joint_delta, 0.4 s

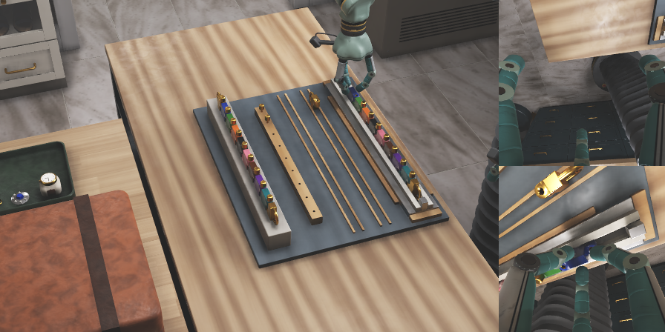R joints 89 99 -99 121 -118 91 -13, 294 -482 949, 5 9 -99, -99 -14 -6, 24, tips 0 -20 147, 17 10 146, -17 10 147. L joints 112 30 -92 87 -115 124 -75, 520 152 1175, 0 0 -100, 0 -100 0, 142, tips 0 82 147, 71 -41 147, -71 -41 147. Torso joints 410. Base. Camera 1487 592 2136, -46 -57 -67, -77 64 -2

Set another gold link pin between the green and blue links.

R558417539406477639436498t500501499i498499500m500499500 L499499499497500499498500 B500500500
